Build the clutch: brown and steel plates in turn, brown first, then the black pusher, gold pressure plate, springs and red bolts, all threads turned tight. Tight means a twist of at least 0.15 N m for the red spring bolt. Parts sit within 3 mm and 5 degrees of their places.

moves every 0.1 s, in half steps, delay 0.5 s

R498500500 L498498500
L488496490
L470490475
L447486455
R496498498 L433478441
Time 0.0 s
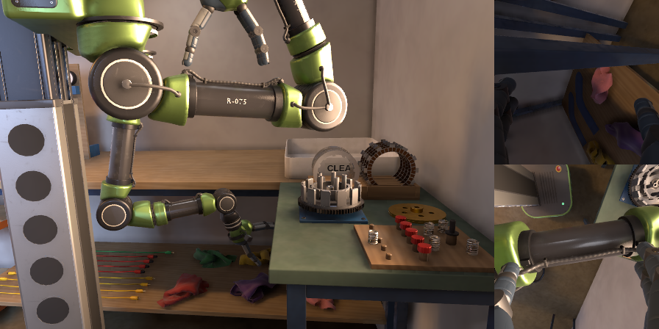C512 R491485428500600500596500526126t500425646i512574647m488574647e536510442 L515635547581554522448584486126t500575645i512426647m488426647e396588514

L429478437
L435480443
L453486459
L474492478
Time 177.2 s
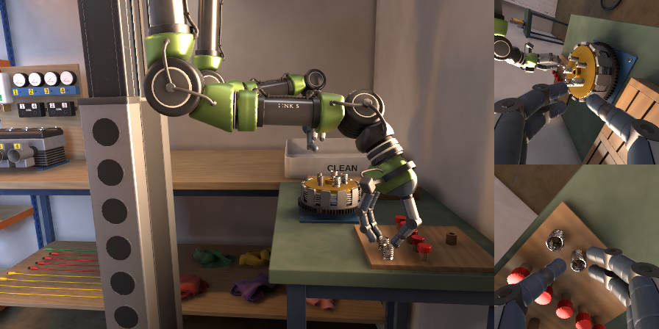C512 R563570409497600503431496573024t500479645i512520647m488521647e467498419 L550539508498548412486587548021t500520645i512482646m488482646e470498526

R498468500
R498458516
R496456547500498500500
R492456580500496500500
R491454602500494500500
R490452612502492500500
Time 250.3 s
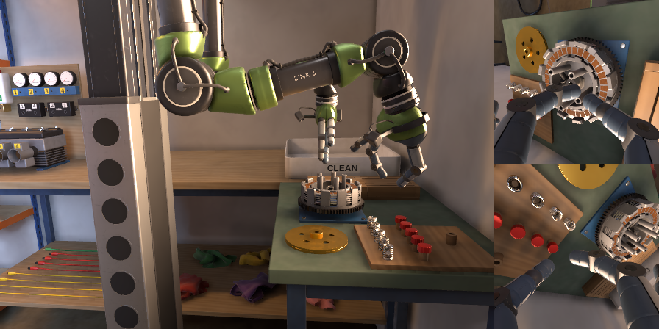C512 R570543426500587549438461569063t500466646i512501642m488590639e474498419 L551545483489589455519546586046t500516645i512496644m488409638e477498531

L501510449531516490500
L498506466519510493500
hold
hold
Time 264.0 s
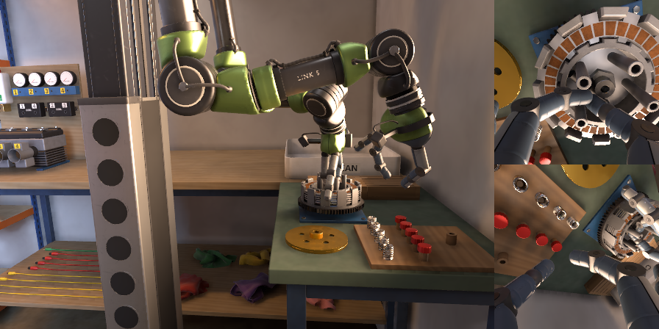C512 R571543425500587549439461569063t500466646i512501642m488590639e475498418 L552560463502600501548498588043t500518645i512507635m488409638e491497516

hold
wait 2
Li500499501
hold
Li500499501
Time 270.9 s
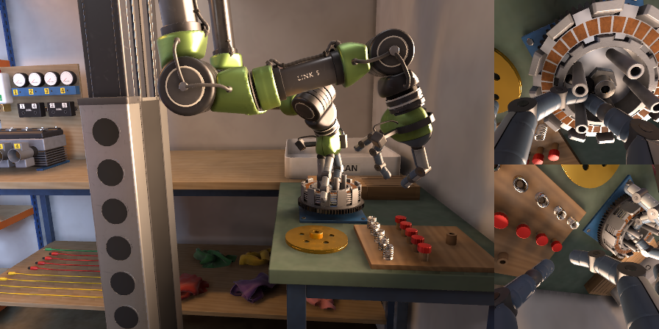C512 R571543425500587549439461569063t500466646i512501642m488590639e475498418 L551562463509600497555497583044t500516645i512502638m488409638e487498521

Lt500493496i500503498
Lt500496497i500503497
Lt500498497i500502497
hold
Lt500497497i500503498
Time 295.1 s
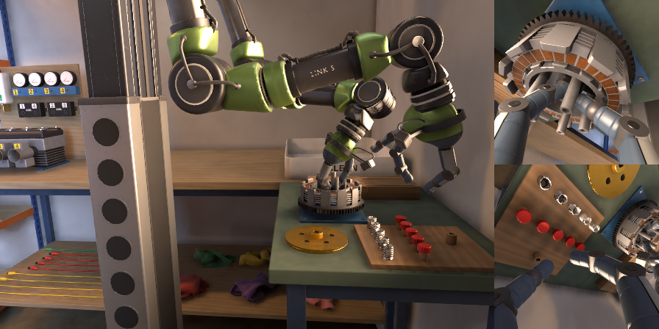C512 R574541409500587550439461569063t500466646i512501642m488590639e481497416 L550560466489587547420520444040t500505644i512487646m488409638e506492506

Lt500501500
L498500500500498502500
hold
hold
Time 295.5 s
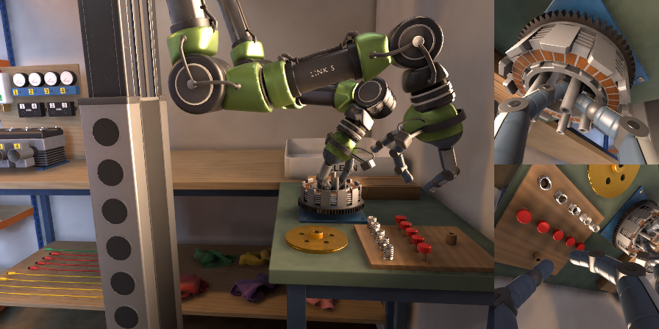C512 R574541409500587550439461569063t500466646i512501642m488590639e481497416 L550560466489587547419520444041t500506644i512487647m488409638e506492506

L498500502i500500499
hold
hold
Li500500499
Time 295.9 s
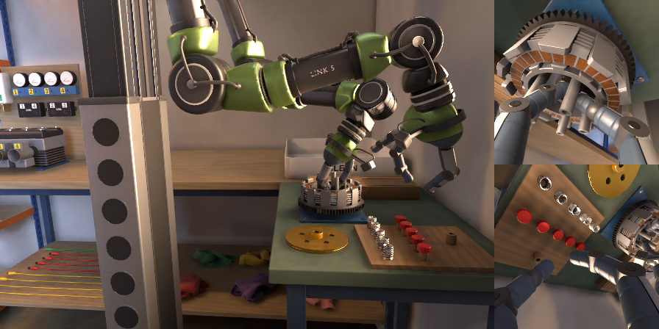C512 R574541409500587550439461569063t500466646i512501642m488590639e481497416 L550560466488587548419519444041t500506644i512487647m488409638e507492506

Li500501499
L498500502500502498500
Li500501500
L498500500499500496500i500501501
L498500500499500496500i500503501
L496500501499500496500
L496500502499500496500
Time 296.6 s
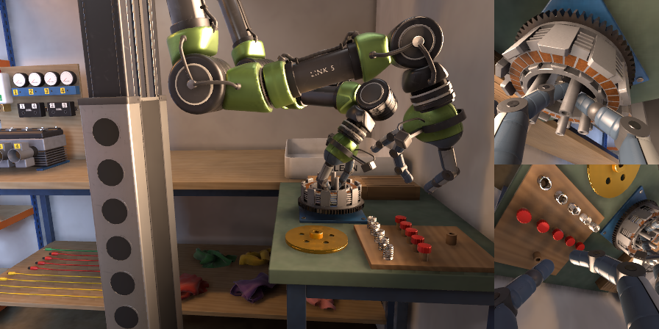C512 R574541409500587550439461569063t500466646i512501642m488590639e481497416 L550560466487587548420519444041t500506644i512487646m488409638e507492506

L498500502499500496500t500499501
L498500502499500496500i500502499
L498500500498502496500i500500498
L496500501498502496500t500500501i500497499
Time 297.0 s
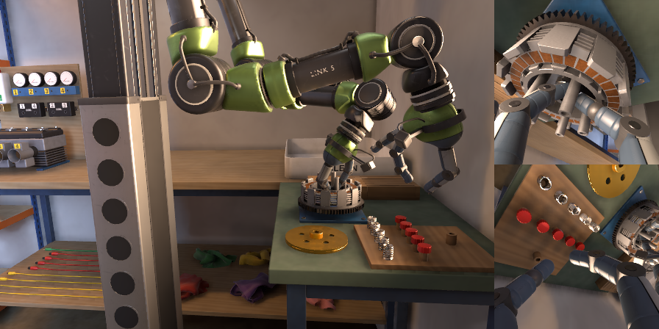C512 R574541409500587550439461569063t500466646i512501642m488590639e481497416 L550560466489587548420521444041t500506644i512487647m488409638e507492506

L498500500499500496500t500501500i500496499
L498500500499500496500t500503500
L498500502499500496500t500504499i500499500
L498500502499500496500t500504499i500502500
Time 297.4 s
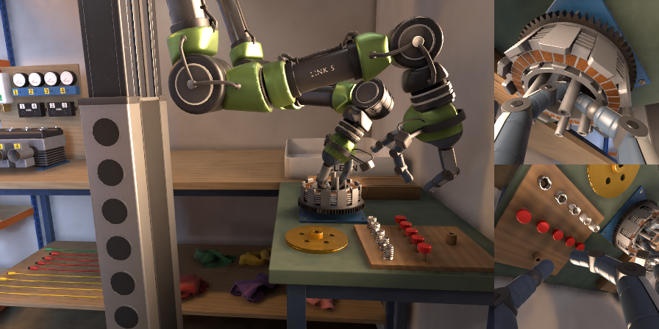C512 R574541409500587550439461569063t500466646i512501642m488590639e481497416 L550560466491588548420522444040t500505645i512488647m488409638e506493507

L498500502499500496500i500503501
L496500501499500496500t500503501i500504501
L496500501499502494500t500501502i500502500
Lt500497502
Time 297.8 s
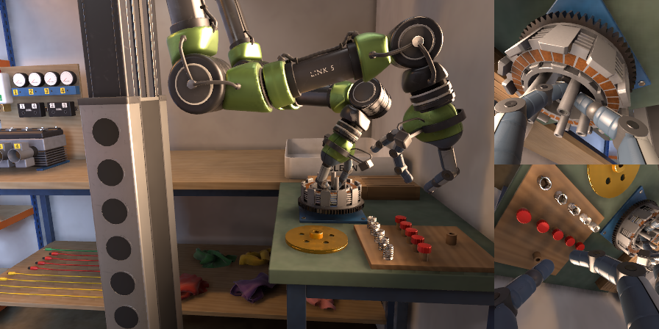C512 R574541409500587550439461569063t500466646i512501642m488590639e481497416 L550561466493588547421524444042t500506644i512485646m488409638e505493507

L496502501t500496501i500500499
L498502500500500498500t500496501
Li500501499
Lt500501501i500502499
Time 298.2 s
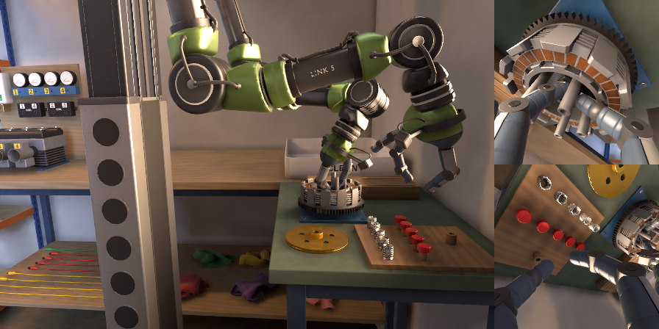C512 R574541409500587549439461569063t500466646i512501642m488590639e481497416 L550561466495588547421525444042t500507643i512487647m488409638e504493508

L500500502t500505500i500503499
Lt500504499i500504499
hold
Lt500503499i500502500
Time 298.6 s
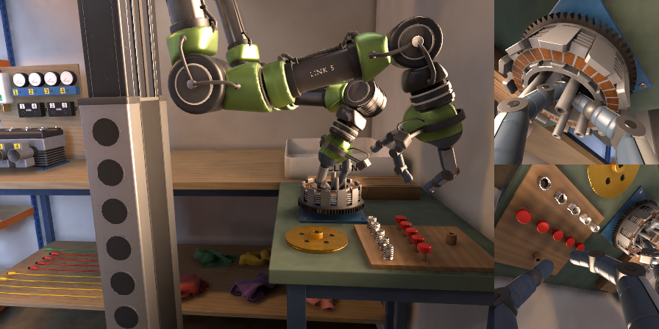C512 R574541409500587550439461569063t500466646i512501642m488590639e481497416 L549561466497588547421527445038t500503644i512486647m488409638e503494509

Lt500504501
Lt500505502
Lt500503502i500501500
Lt500501502i500500501
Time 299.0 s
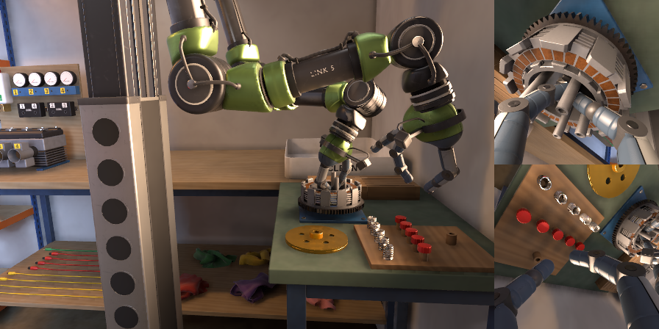C512 R574541409500587549439461569063t500466646i512501642m488590639e481497416 L549561466498588547421527445039t500504643i512488646m488409638e502494509

Lt500500501
Lt500499501i500499500
Lt500500501
Lt500496498
Lt500492496
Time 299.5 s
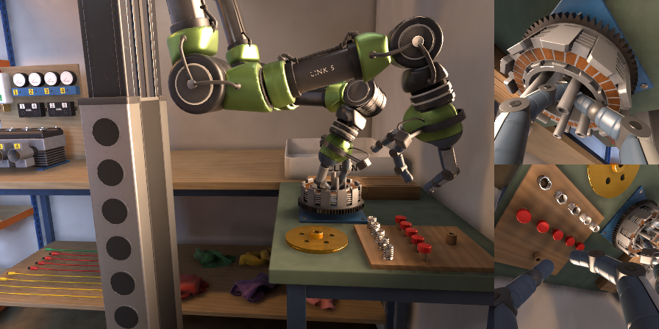C512 R574541409500587549439461569063t500466646i512501642m488590639e481497416 L550561466498588547421527445040t500506643i512488647m488409638e502494509

Li500500499
hold
Lt500496497
Lt500496498i500501500
Lt500496497
Lt500496498
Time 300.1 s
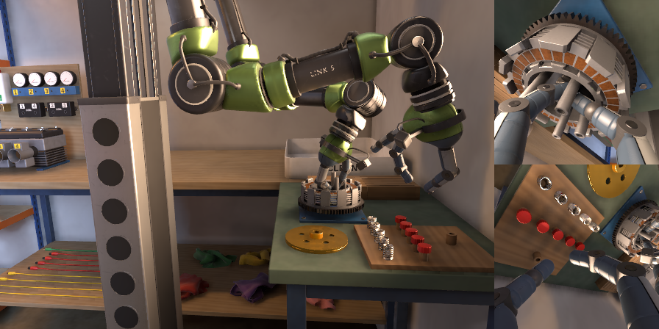C512 R574541409500587550439461569063t500466646i512501642m488590639e481497416 L549561466498588547421527445036t500501642i512487647m488409638e502494509

Li500502501
Li500503500
hold
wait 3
L500498502500502502500
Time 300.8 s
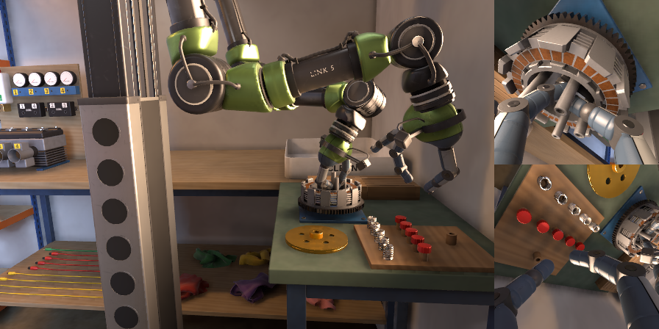C512 R574541409500587550439461569063t500466646i512501642m488590639e481497416 L549561466497588547421527445032t500497640i512487647m488409638e502494509

hold
L500498502502502504500
hold
L500500502502502502500
L500500502500502502500
L500500502500502502500
L502500502502502504500
hold
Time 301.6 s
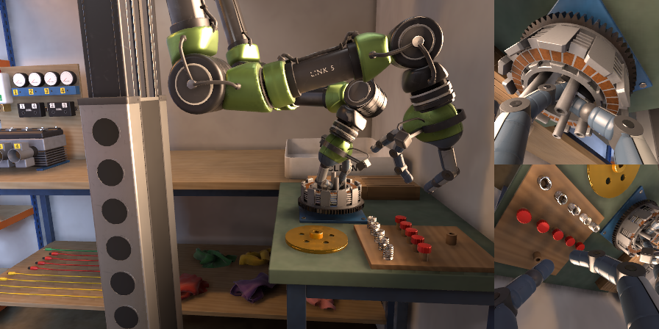C512 R574541409500587550439461569063t500466646i512501642m488590639e481497416 L549561466497588547420526445032t500497640i512487647m488409638e503494508

hold
L502498502500502502500
L502498502500502502500
L502498502502502504500
